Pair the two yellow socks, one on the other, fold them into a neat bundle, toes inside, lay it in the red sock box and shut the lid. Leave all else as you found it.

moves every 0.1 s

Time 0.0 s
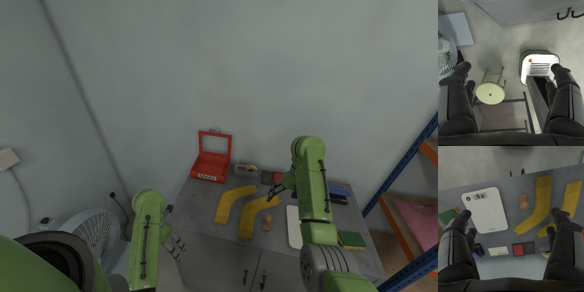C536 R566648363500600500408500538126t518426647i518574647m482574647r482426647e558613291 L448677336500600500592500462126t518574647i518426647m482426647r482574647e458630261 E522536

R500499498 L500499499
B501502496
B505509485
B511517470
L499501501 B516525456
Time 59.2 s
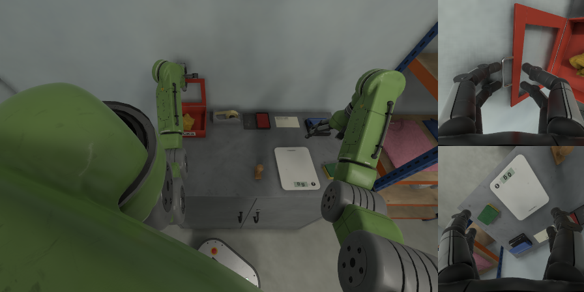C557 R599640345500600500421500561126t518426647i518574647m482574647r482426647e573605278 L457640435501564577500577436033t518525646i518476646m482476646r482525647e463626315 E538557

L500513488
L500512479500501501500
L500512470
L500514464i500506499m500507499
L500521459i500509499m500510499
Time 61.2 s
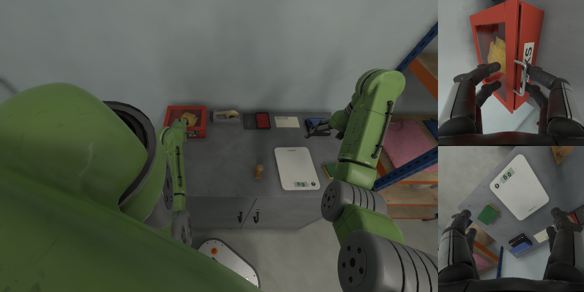C557 R599640345500600500421500561126t518426647i518574647m482574647r482426647e573605278 L456682393500570572499572430034t518525646i518475647m482475647r482525647e468641271 E538557

L500503497
L500503497
hold
hold
hold
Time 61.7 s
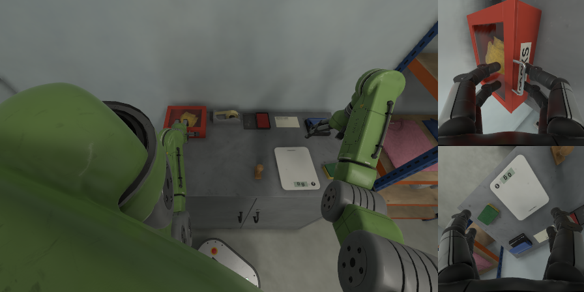C557 R599640345500600500421500561126t518426647i518574647m482574647r482426647e573605278 L456683393500569572499572431034t518525646i518475647m482475647r482525647e468641271 E538557

L501499491
L501497483
L500485479497500499500e502500488
L500472479494500499500e501500495
L500462485491500500500
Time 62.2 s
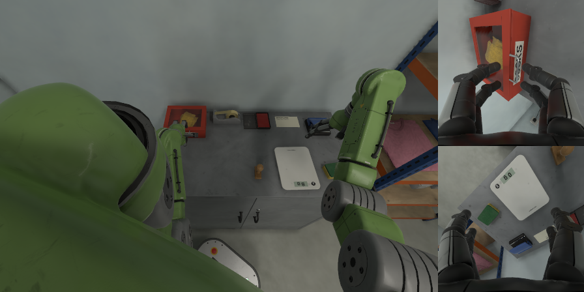C557 R599640345500600500421500561126t518426647i518574647m482574647r482426647e573605278 L456675384501574568500568426034t518525646i518475647m482475647r482525647e469640266 E538557

L500458491489500500500
L500464495491500500500
L499475497494500500500
L500487498
L500495498
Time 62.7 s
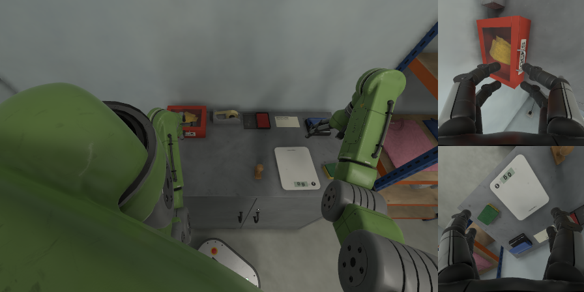C557 R599640345500600500421500561126t518426647i518574647m482574647r482426647e573605278 L456662382501581559500559419034t518525646i518475647m482475647r482525647e468638273 E538557

hold
hold
hold
hold
hold
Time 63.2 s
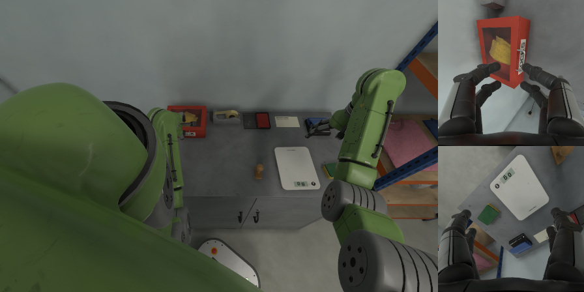C557 R599640345500600500421500561126t518426647i518574647m482574647r482426647e573605278 L456662382501581559500559419034t518525646i518475647m482475647r482525647e467638273 E538557

hold
hold
hold
hold
hold
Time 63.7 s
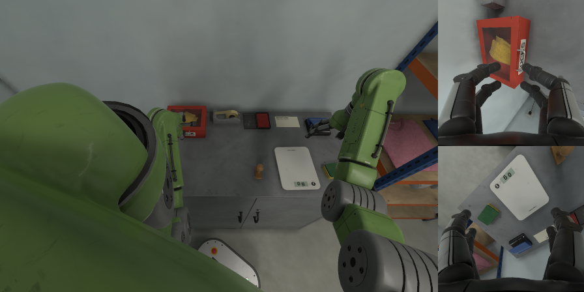C557 R599640345500600500421500561126t518426647i518574647m482574647r482426647e573605278 L456662382501581559500559419034t518525646i518475647m482475647r482525647e467638273 E538557

done
